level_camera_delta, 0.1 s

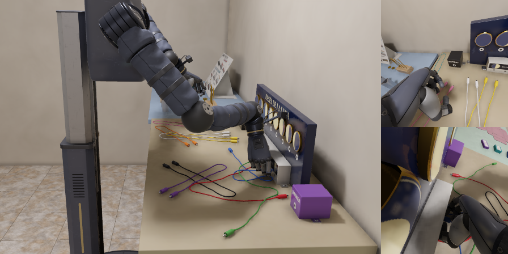R 287 544 1249, 28 92 27, -4 29 -96, 9, tips 16 30 105, 17 65 108, 7 44 67, -10 42 57, -22 40 53. L 46 394 1733, 24 94 -25, -72 0 -69, 12, tips 17 -28 106, 18 -66 108, 6 -43 74, -10 -40 66, -21 -39 60. Base. Camera 558, 1 30 96, 100 -2 0

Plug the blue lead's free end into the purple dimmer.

R499500500500500500501t501500500i500500500m500500506r500498504l501499503 L500500500500500500501t500501501i500500500m500500500l500500500 B500500500
